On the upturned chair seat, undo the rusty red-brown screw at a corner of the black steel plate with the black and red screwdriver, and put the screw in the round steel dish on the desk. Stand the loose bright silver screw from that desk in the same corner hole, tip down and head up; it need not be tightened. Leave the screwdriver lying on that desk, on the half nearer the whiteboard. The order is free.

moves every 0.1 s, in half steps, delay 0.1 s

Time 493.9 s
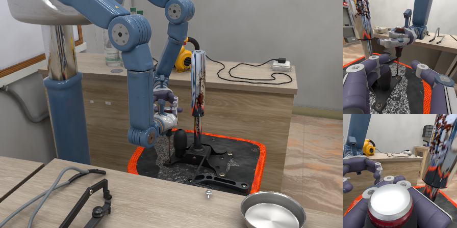C525 R506633543553501585585491448000t500502637i512468564m488468563e465551505 L491638560510514402401500489042t500530645i512471647m488471647e503553612

Rt500506498m500545457
Rm500549460
Rm500547460
hold
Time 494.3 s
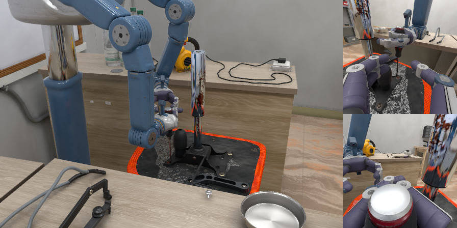C525 R506633543553501585585491448000t500501638i512468564m488468563e465552505 L491639560510514402401500489042t500530645i512471647m488471647e503553612

Rm500549460
hold
R496496502m500548461
R494492501m500546458
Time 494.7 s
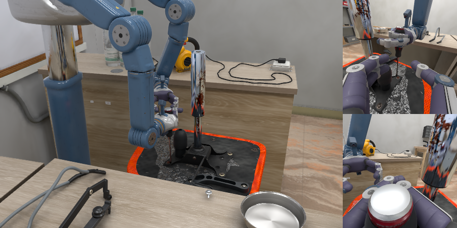C525 R506633543553501585585491448000t500501638i512468564m488468563e465552505 L491639559510514402401500489042t500530645i512471647m488471647e503553612

R494488501m500550461
R496484499500504500500m500548461
R498484499500508500500m500548460
R497484498501514498500t500506498m500550461
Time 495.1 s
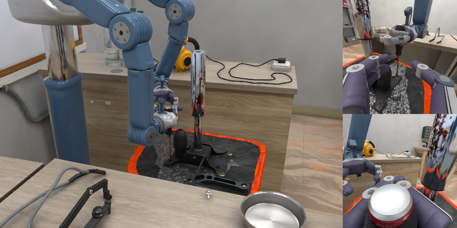C525 R506630543555501584583491445000t500501638i512468564m488468563e466549504 L491639560510514402401500489042t500530645i512471647m488471647e503553612

R496488495499522497500m500550460
R496492495501528496500m500548461
R497494493502530497500m500547459
R499496494502532497500m500550461
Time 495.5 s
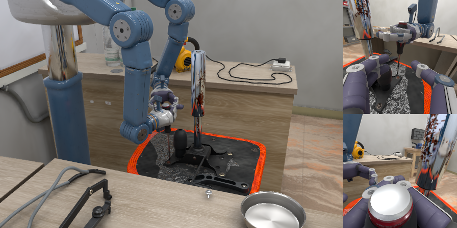C525 R507629541569498572572490431000t500501638i512468564m488468563e466549504 L491639560510514402401500489042t500530645i512471647m488471647e503553612

R501498491501532498500m500548461
R500500490501534498500
R502500487503534499500m500550461
R501500488502534501500
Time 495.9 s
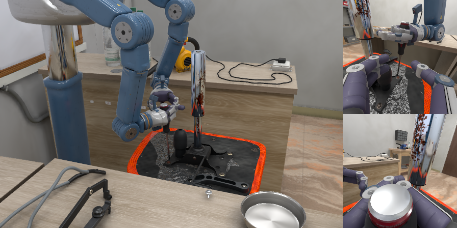C525 R508629538584496554553490416000t500501638i512468564m488468563e466551507 L491639560510514402401500489042t500530645i512471647m488471647e503553612

R502500487502532501500m500548461
R500500486502532501500m500547459
R500502483503534499500m500550461
R499502484503534499500m500549461
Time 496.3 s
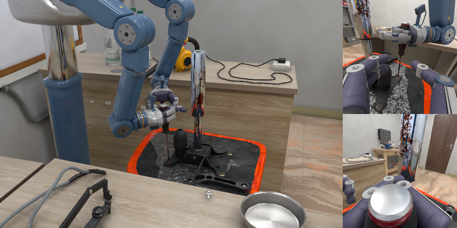C525 R509629535593496536535491407000t500501638i512468564m488468563e467552510 L491639560510514402401500489042t500530645i512471647m488471647e503553612

R499502487502530501500m500548461
R498500489502526501500m500550461
R498500492500518500500
R496498495500512500500m500549461
